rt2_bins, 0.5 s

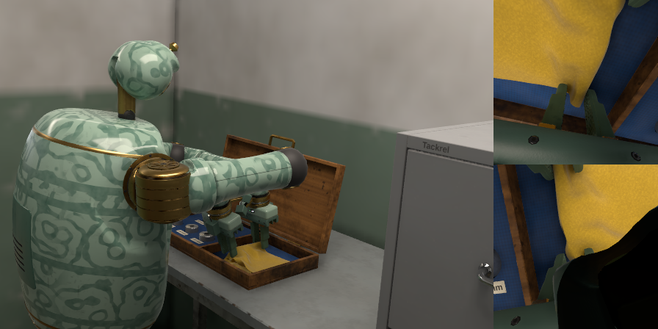R 407 96 877, 30 8 -95, 24 -97 -1, 24. L 519 115 877, 14 3 -99, -23 97 0, 24. Base. Camera -316 -1216 1474, 49 84 -23, 87 -49 5

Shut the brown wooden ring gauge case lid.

0 124 147 171 128 128 128 199 125 146 170 128 128 128 199 128 128 128
